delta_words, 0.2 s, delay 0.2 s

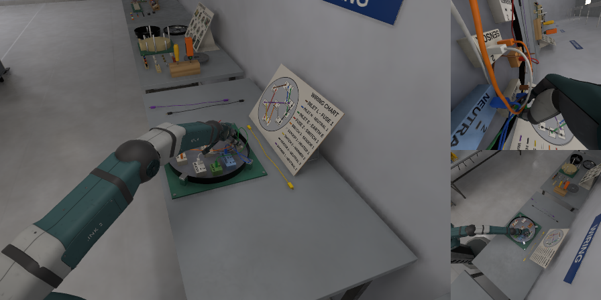R 50 693 880, 61 77 19, -18 -10 98, 1, tips 13 36 124, 16 58 126, 7 45 63. Base. Camera 766, 0 65 76, 100 0 0

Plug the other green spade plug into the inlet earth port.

R down 3 tipaway 0 close 1t503519493i503482493m500500500 B500500500
